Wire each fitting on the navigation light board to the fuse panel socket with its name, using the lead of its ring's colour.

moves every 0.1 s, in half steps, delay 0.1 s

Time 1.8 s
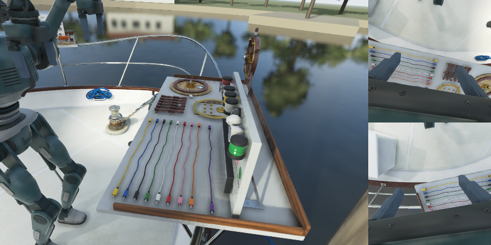C531 R397558407500600500510500600110e344518355 L412544480501600500509500600110e366507538

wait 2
L501504496498500500500
L504508489496498499500
L507514483492496499500
L510520476490496500500
L513526469486494500500
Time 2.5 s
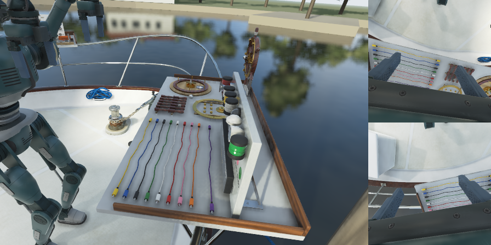C531 R397558407500600500510500600110e344518355 L413547477501600495507505600110e368508538

L514530461482492499500e510506500
L515534455478490500500e510506500
L516536449476488502500e514510500
L517538444474486502500e518514501
L516540440470484503500e521516503
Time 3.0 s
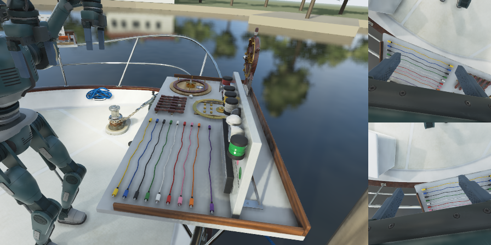C531 R397558407500600500510500600110e344518355 L417556464502597475498525597110e371511538

L516540437468482503500e521518505
L515540435464480506500e523520502
L515538433463476508500e523520502
L515536433461472511500e525522504
L517534432460470513500e527524504
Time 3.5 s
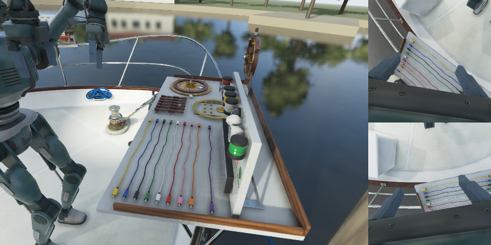C531 R397558407500600500510500600110e344518355 L422567447505584447477553582110e377516539

L518532436458468515500e527528504
L521530442458466517500e525528504
L521528446457462519500
L523526454455460522500
L525524465457458523500
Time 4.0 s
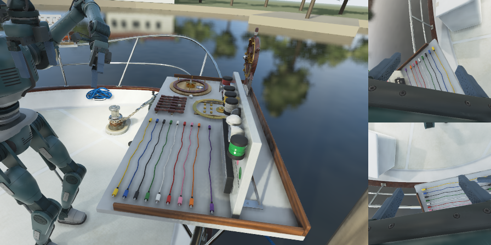C531 R397558407500600500510500600110e344518355 L428575432515559421446572544110e384524539

L528524475458456525500
L530524485458454525500
L532526495458452525500
L534526507460452525500
L534530519464452524500e519534503
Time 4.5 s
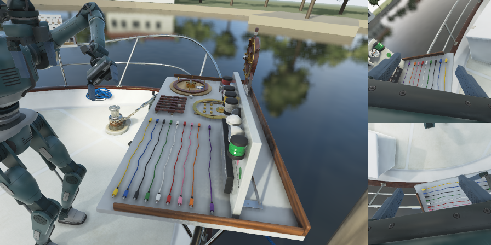C531 R397558407500600500510500600110e344518355 L436582429540533414423563488110e391533541

L531532529464452524500e516532501
L529534538465450522500
L526536546467450522500
L521540555471452519500e515534504
L516540560474454516500e512530502
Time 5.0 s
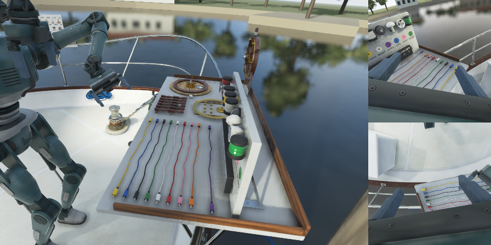C531 R397558407500600500510500600110e344518355 L443591440570519431430535438110e395542542

L509538563476456514500e512530498
L505538566478456514500e511530502
L501536567480458512500e511530502
L497532565483462509500e508528501
L493530566485464507500e506524501
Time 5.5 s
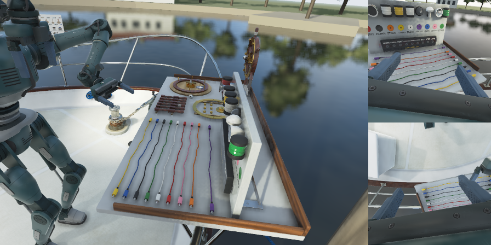C531 R397558407500600500510500600110e344518355 L443601457589517458456513411110e398550542

L490528561487466506500e506524501
L487524557490470504500e506522501
L486518551492474503500e504518501
L487516545492476503500e504516499
L486514537494480501500e504516499
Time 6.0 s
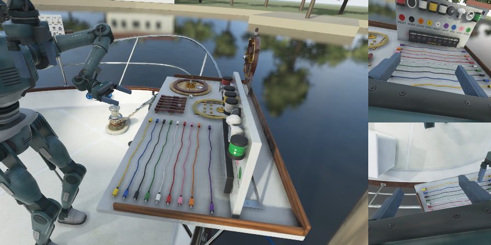C531 R397558407500600500510500600110e344518355 L440607472597518481481502402110e399555543

L489510530496484501500e502514502
L490508524498488500500e502508502
L493504517498492500500e500504502
L495502509e500502500
L501502504500498500500
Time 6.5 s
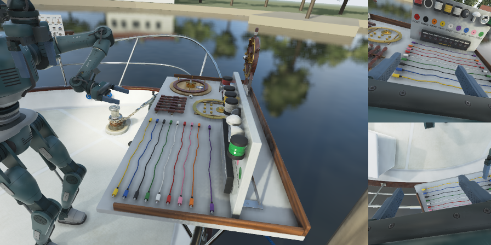C531 R397558407500600500510500600110e344518355 L437609478598517490490500400110e399558543

hold
hold
hold
hold
R502502498498498500500
R505510493496496499500
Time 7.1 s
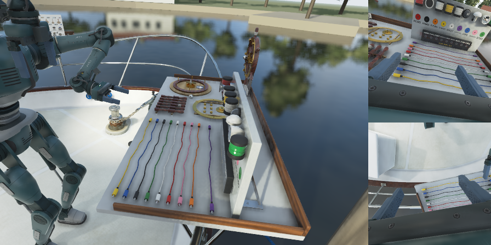C531 R397558407500600499509501600110e344518355 L437609478598518491491500400110e399558543

R512520486489492498500
R519530479484488499500
R524538472479482497500
R527546467473476496500
R532550460469472497500e527516502
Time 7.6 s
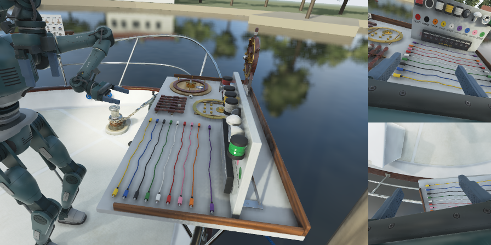C531 R402566401504599484496516599110e347520356 L437609478598518491491500400110e399558543

R535554456464466500500e533520503
R539556453460462501500e533520503 L500500500
R541558455458456501500e533520505
R543558456454450502500e535524504
R544554462452444504500e537528504 L500500500
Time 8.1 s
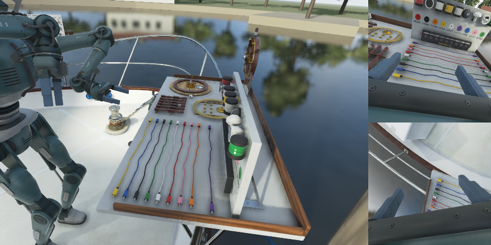C531 R413581389516586452462550578110e357525357 L437609478598518491491500400110e399558543

R545552468448440507500e539532506
R545548478449438509500e537534506
R543546491449436511500e537538506
R543544505449434511500e537540506
R539542518449434509500e536540506
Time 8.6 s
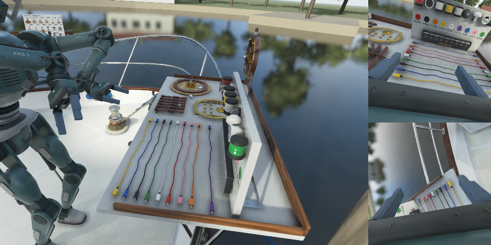C531 R424594385544561434429568516110e367535358 L437609478598518491491500400110e399558543

R534540533449432509500e534542509
R530536546451432510500e530540507
R525532555453434510500e528542508
R520528561453438508500e528542510
R515524568452438506500e524538512
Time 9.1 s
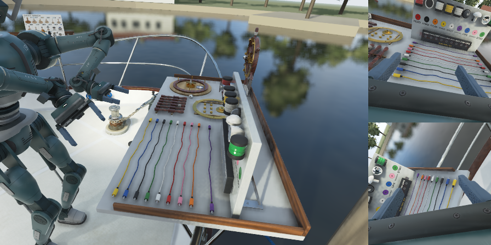C531 R432604397577538449437552443110e375546361 L437609478598518491491500400110e399558543

R512520571452442504500e522536512
R508516572452446502500e522536512
R503512568455452499500e518530513
R500510563459458499500e516524513
R499508555465464498500e512520510
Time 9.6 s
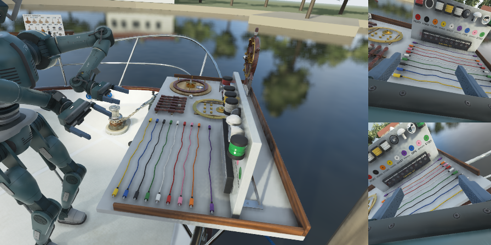C531 R433608415594523477472518406110e380554365 L437609478598518491491500400110e399558543

R497504545471472497500e510516509
R497504533477478498500e505514507
R498502525485486496500e507506505
R498502514491492497500e505502503
Re502502500
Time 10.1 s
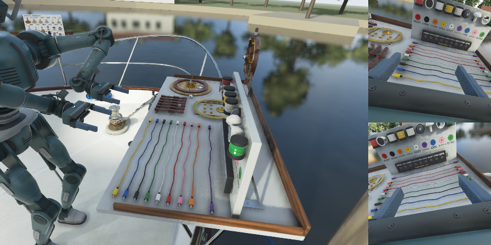C531 R432609424598517490490500400110e382557367 L437609478598517491491500400110e399558543

hold
R500498500500500500500
hold
hold
B505499500
B514498500
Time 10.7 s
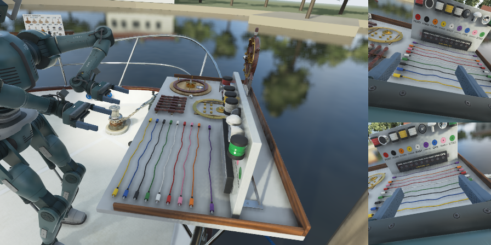C531 R433609424598517491490500400110e383557367 L438609478598517491491500400110e400558543

B526497500
B537496501
B546494501
B554493501
B560492501
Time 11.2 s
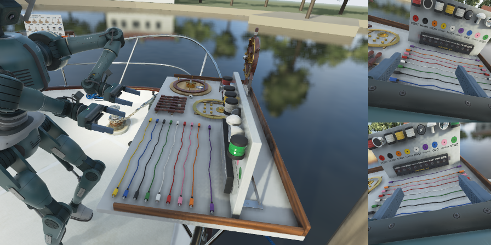C531 R453609420598517491491500400110e403557362 L458609473598517491491500400110e420558539

B565492501
B567492501
B568492501
B566492501
B562492501
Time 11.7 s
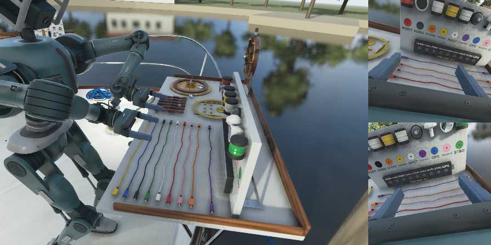C531 R488609412598517491491500400110e439557355 L493609466598518491491500400110e454558531

B556493501
B550494501
B542495501
B531496501
B520497501
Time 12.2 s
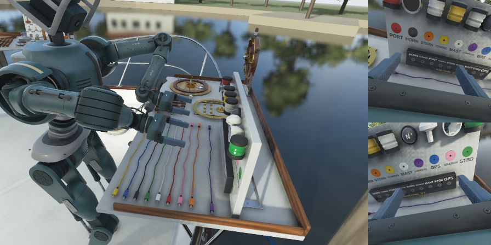C531 R513609408598518492491500400110e463557350 L518609461598518492492500400110e478558526

B509499500
hold
hold
hold
hold
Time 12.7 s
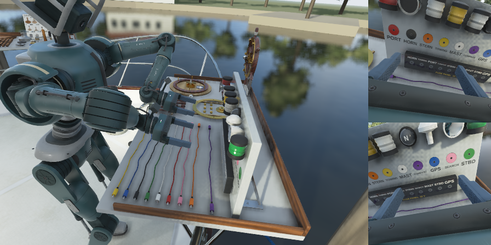C531 R515609407598517491491500400110e465557350 L519609461598517492492500400110e480558526

hold
hold
hold
E504510
E511525
E516535
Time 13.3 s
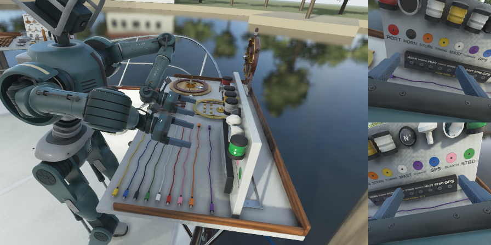C531 R515609407598517492491500400110e466557350 L519609461598518492492500400110e481558526

E513530
hold
hold
hold
hold
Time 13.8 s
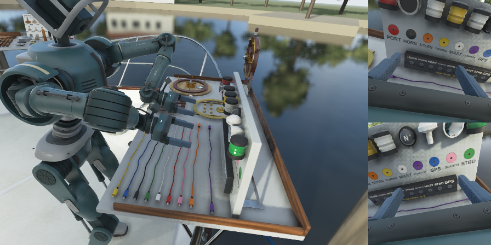C531 R515609407598517492491500400110e466557350 L519609461598518492492500400110e481558526

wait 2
R493506489500506502460 L495506513500492502460
R490514475501516506460 L495514529501482506460
R495522452503528510460 L505522548501468510460
R504528433503538514460 L516526565499456514460
R511530425504544516460 L525530568498452516460
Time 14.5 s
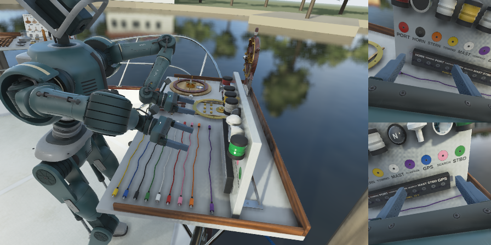C531 R514612400595523478477500403089e465561348 L520612468597523508509500400083e481561526

R515530428506546516460 L528530566498450516460
R519528430507546513460 L532530563495448515460
R522530434507544513460 L531528555493450515466
R522530440509544513500 L531528547493450515500
R523530446511544513500e507520511 L532530541493450513500
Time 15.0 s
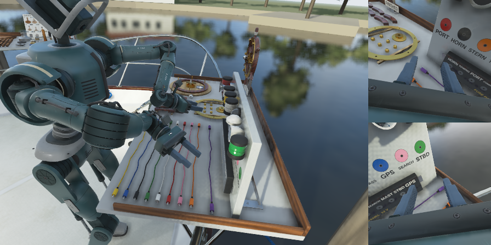C531 R519620381574537444440500420044e465567346 L527620485579537548552500415038e482569526

R526530453511544511500e509518513 L533532533491450511500e511522471
R528532457513546511500e514524519 L533534525489450511500e514512460
R529536465513544509500e514526525 L532534515487450511500e513512447
R529538471513544507500 L533538507487450509500e512516439
R532546479515544507500 L532544499487450507500e511522427
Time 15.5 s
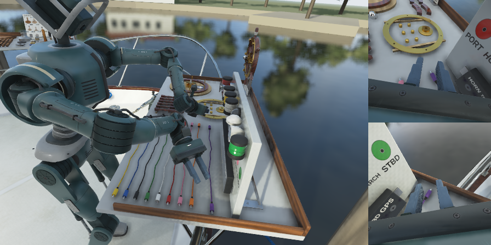C531 R526629370542550424413500451027e469573352 L536629492545550574585500447027e485574514

R531552485515542505500 L529550493486452505500e507534423
R521548492510530503500 L521548492490466503500
R512540497506518501500 L511542493494480501500
R506522499 L506524497496492500500
hold
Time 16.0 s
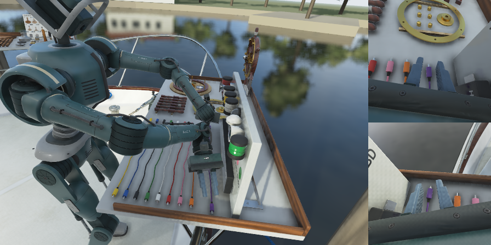C531 R532641367518559421402500478027e472582362 L541641490519559579597500477027e485582500

hold
R500500500500500500500
hold
hold
R504518498500498500500 L504518502500502500500
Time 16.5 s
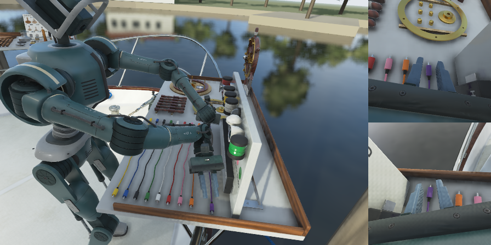C531 R532641368518559421402500478027e472582362 L542641490519559579597500477027e485582500

R506534495500496500500 L508534503500506500500
R505542493500494500500 L508542503500508500500
R508536495 L506536501
R504532498 L502532500500502500500
R502524500 L502524500500502500500
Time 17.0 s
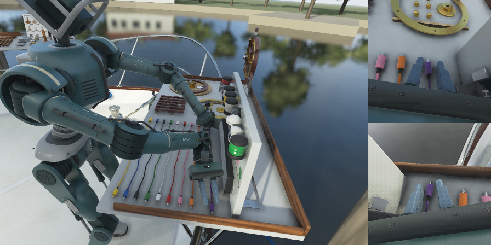C531 R534650366520559422403500475027e471587364 L543649491522559578596500473027e485587499

R500518500 L500520500
R500514500 L500514500
R500508500 L500512500
hold
hold
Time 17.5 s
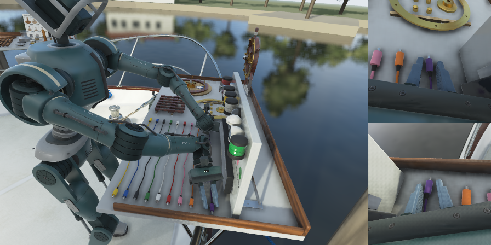C531 R534652366521558422403501475027e471588365 L543652491523558578596499472027e484589497

R500508500500500502473 L500512500498500502473
hold
hold
hold
hold
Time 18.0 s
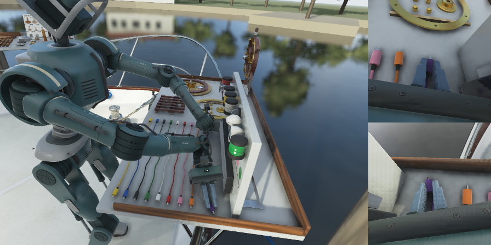C531 R534652367521558421403501475012e471589365 L544652491523558578596499472013e484589497

hold
R498494498 L498500502
R498472498 L498480502500500500500
R500436502500496498500 L498460498500506500500
R497406512500486498500e497438464 L493448493500516500500
R496396524500474500500e492428459 L486454483500528500500
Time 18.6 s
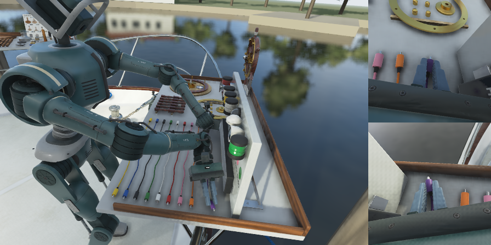C531 R534644367523558422404501472012e471581360 L543646490525558577595500469013e485584502

R495406535500464500500e490434463 L482464476500540500500
R496422545500458500500 L478472464500548500500
R495438551500454500500 L476480456500552500500e499464534
R497450557500454500500 L475488450500552500500e500468520
R498458560500454500500 L477492444500552500500
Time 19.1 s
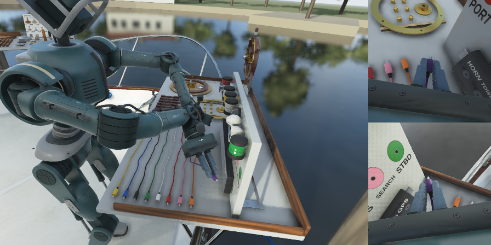C531 R532622378549558435420501440012e468567351 L538638482554558561575500434013e485573512

R500464564500454500500 L478494438500550502500
R500470566500456500500 L478496434500550502500
R501474572500454500500 L477498428500552500500
R503478574500454500500 L479500426500552500500
R505480576500454500500e498480500 L480500422500552500500
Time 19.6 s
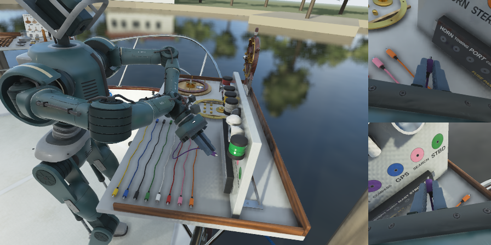C531 R532613396571558461452501413012e466562349 L532637464576558530537501407013e485569513

R507484578500454500500e501480506 L482502417498552500500
R517492575500456500500e503490508 L494506420500550500500
R530502565500460500500 L515512424500544500500
R538510545500472500500 L535512442500532500500
R536514519 L544512472
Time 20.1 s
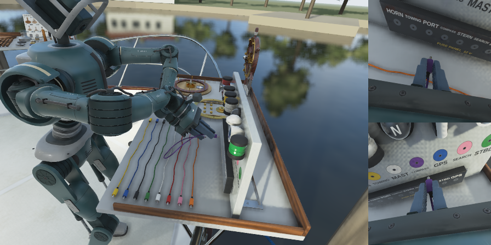C531 R536611415581558490488500401012e467560352 L532639444582558496494501400013e486569510

R524510504500496500500 L535508491
R510504499 L516502498
hold
L502498502500500500500
hold
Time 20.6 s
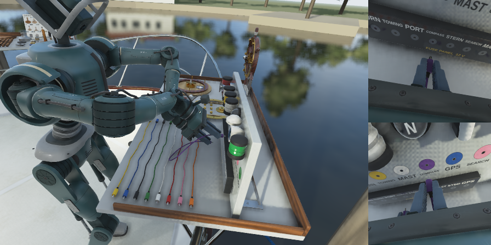C531 R541613416581558493491500400012e468561352 L538640441581558493491501400013e486569509

hold
hold
R510500499502502502500 L514500497498500500500
R522500498 L528500495
R528500499 L534500495
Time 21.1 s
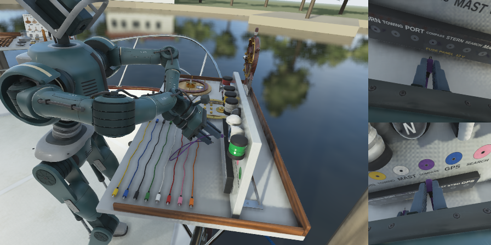C531 R542613416581559493491501400012e468561353 L540640441581558493491500400013e486570509

R528500497 L534500497
R524500498 L530500497
R522500498 L524500498
R522500498 L522500498e501498490
R524498498 L522500498e501494488
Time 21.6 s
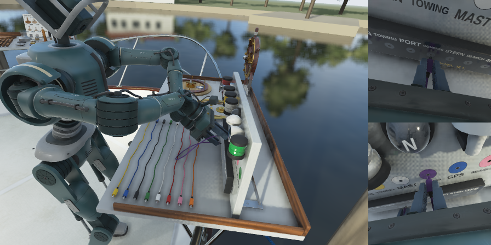C531 R549613415581559493490501400012e469562355 L548640440581558493491500400013e486570507

R524500498 L524500498e501500490
R526500498 L528500497
R530500497 L532500497
R530500497 L530500497
hold
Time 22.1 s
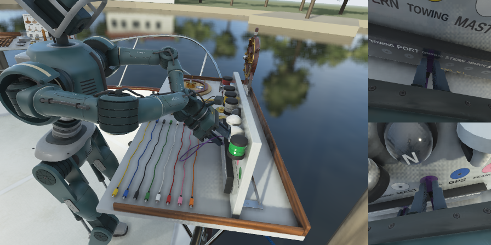C531 R551613415580560493490501400012e470563357 L550640440580559493491500400013e486570506

R528500497 L528500497
R518500498 L518500498
R508500499 L508500499
R502500500 L502500500
R496500500 L498500500
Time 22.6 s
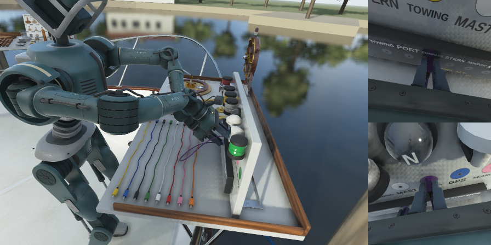C531 R551613415580560493490501400012e470562356 L550640440581559493491500400013e486570506

L498500500
hold
L498500500
hold
R496500500500500500514 L496500500500500500514
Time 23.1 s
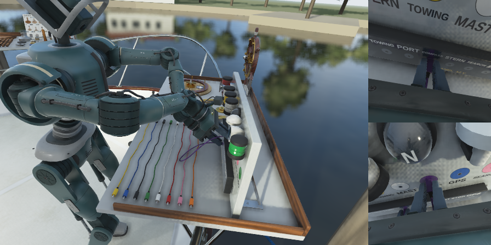C531 R551613415581559493491501400012e469562355 L550640440581558492491500400013e486570506

hold
hold
hold
R500498500 L498500500
R486494501 L480496502
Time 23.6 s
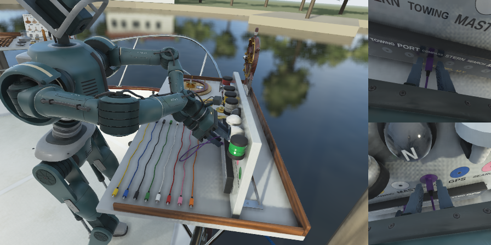C531 R551613415581559493491501400026e469562355 L549640440581558492491500400027e486570507

R470490503 L456492504
R446484505 L422488507
R429478509 L395484512
R419476510 L379482514e497482514
R419476510 L379480514e498484504
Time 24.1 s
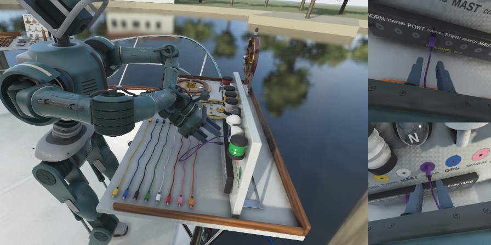C531 R536608417581558493491501400026e467559351 L527637442581558492490500400027e485567511

R418476504500502502500 L383478515500498500500e500486500
R421480495500508502500 L396472524500492500500
R439490468500526500500e496486500 L439466550500474502500
R458500436498544500500e498490502 L481462576502456502500
R474508422498552500500 L510466587502446500500
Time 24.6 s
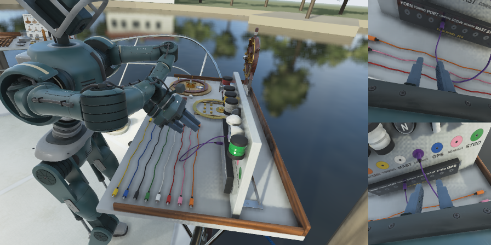C531 R518604410579558480474501403026e465555349 L507629453581558506507500400027e485564513

R480512418500556502500 L519472589502444500500
R484516419500556502500 L522480584500444502500e494494521
R487518423498556500500e505500506 L524486580500444502500e495474511
R489520431498554500500e506486518 L523488574500446500500e496460498
R490522435500554500500e506476522 L525492568502446500500e495458490
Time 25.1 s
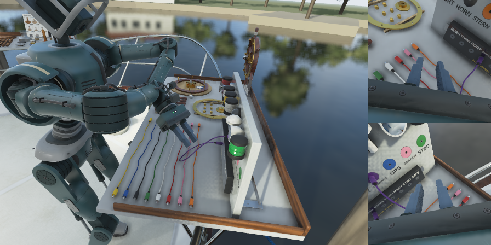C531 R514609390559559444431500428026e465555350 L512623474568559544554500416027e483559518

R492526440500554500500e508478525 L526496564502446500500e497472488
R495530444500554500500e511482531 L528498558500446500500e499494494
R497534452500554502500e515496533 L529504549500446500500e503508490
R500540460500552502500e517508534 L528512543500446502500e504506480
R505550465500552500500e522522540 L532520535500448500500e507512473
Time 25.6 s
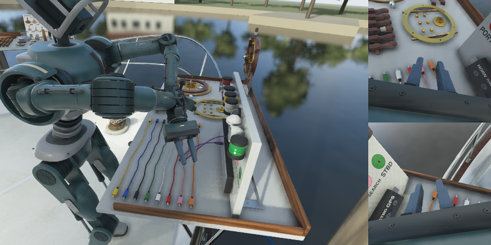C531 R513617376525559423405500469026e468553357 L519624489538559571588500453027e483556515

R507562473500552500500e526544540 L533532527500448500500
R514580481500548500500e528568544 L536554519500452500500
R517596488500540500500 L537568510500460500500
R517584492500526500500 L528564503502474500500
R512556497500510500500 L516548500
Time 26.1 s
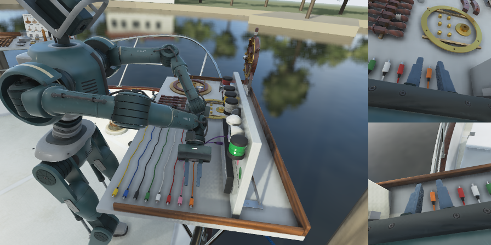C531 R517638371493559419400500508026e474569368 L528637494508559581600500490027e486570505

R506526499 L506524499500498498500
R502508500 L502508500
R502502500500500500500 L502500500
hold
hold
